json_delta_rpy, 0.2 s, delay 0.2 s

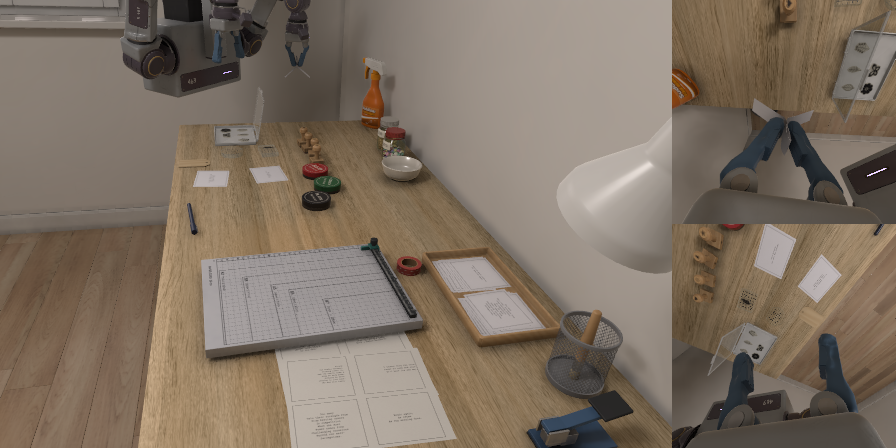R 357 -219 1043, 0 0 -100, 0 -100 0, 72. L 335 115 973, 0 0 -100, -84 -54 0, 2. Base. Camera 1284 -1232 1317, -44 76 -49, 85 52 5

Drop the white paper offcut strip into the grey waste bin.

{"left": {"grip": 0.06}, "base": {"forward": -22.5, "left": 28.6, "turn_left": -0.3}}
